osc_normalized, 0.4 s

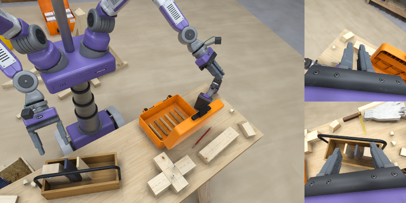R 544 -263 246, 72 -4 -69, -12 -99 -6, 68. L 625 443 303, 76 35 -54, 41 -91 0, 16. Camera 967 -234 905, -48 43 -77, 58 81 9

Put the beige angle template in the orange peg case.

[-0.028, -0.171, -0.259, -0.058, 0.085, -0.370, -0.45, 0.000, -0.001, 0.002, 0.000, 0.000, 0.000, 0.67]
